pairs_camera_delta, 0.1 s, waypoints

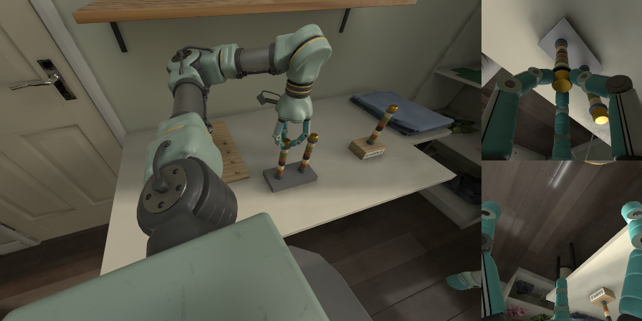R 408 189 266, 0 70 72, -38 -66 64, 142, tips 0 -82 147, 71 41 147, -71 41 147. L 137 -60 550, 0 69 72, -10 -72 69, 20, tips 0 18 146, 15 -9 146, -16 -8 146. Base. Head 67 46. Camera 551, 0 -70 -72

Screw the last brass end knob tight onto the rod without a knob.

R: position x=+0 y=+0 z=+0 rotation rx=+0.1 ry=+0.0 rz=+0.0 | L: position x=+0 y=+0 z=-1 rotation rx=+0.2 ry=+36.5 rz=+37.7 grip=-14 thumb thumb_x=+0 thumb_y=-9 thumb_z=-4 index index_x=-12 index_y=+8 index_z=-6 middle middle_x=+13 middle_y=+6 middle_z=-7 | base forward=+0 left=+0 turn_left=+0.0 | head pan=-1.0 tilt=+0.0
